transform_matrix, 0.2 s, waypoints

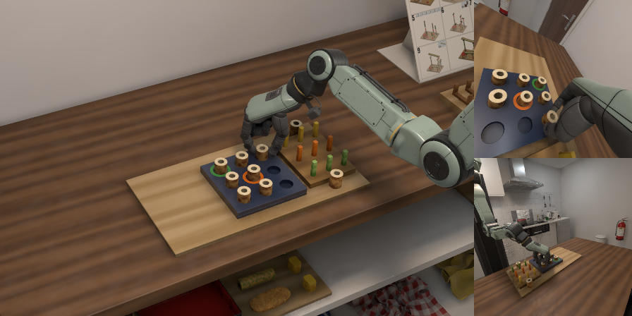R 634 182 55, 0 0 -100, 66 75 0, 13, tips 19 35 149, 20 81 150, 8 53 80, -13 50 71. Camera -551 975 1174, 66 -41 -63, -50 -87 3
matrix: -0.751 0.661 0.000 0.634 0.661 0.751 0.000 0.182 0.000 0.000 -1.000 0.055; gripper: 0.013; thumb: 0.019 0.035 0.149; index: 0.020 0.081 0.150; middle: 0.008 0.053 0.080; ring: -0.013 0.050 0.071

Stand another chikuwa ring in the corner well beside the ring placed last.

matrix: -0.754 0.657 0.000 0.634 0.657 0.754 0.000 0.182 0.000 -0.001 -1.000 0.055; gripper: 0.014; thumb: 0.020 0.034 0.149; index: 0.020 0.082 0.150; middle: 0.008 0.053 0.081
